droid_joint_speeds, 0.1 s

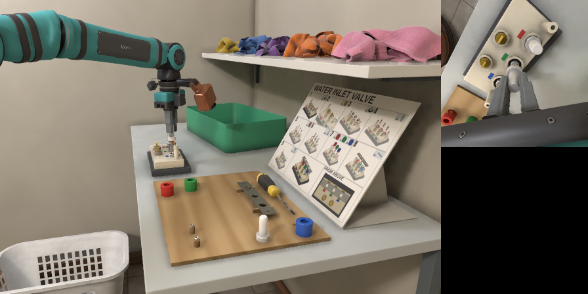R joints -22 20 79 0 82 81, 795 302 123, 0 0 -100, 86 52 0, 15. Camera 323 -680 376, 54 80 -28, 83 -56 -1

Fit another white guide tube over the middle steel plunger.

[0.00, 0.00, 0.01, 0.00, -0.01, 0.00, 1.00]
